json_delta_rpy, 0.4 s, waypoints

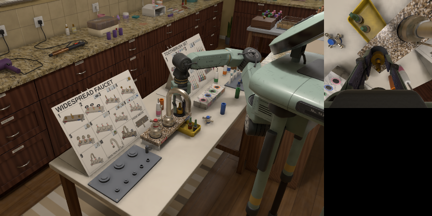R 593 109 939, 0 0 -100, 46 89 0, 34. Base. Camera -209 918 1664, 64 -55 -54, -65 -76 0

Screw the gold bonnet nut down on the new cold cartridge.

{"arm": {"position": {"x": -0.1, "y": 0.1, "z": 0.0}, "rotation": {"roll": 0.0, "pitch": 0.0, "yaw": 0.5}, "grip": 0.57}, "base": {"forward": 0.1, "left": 0.0, "turn_left": 0.0}}
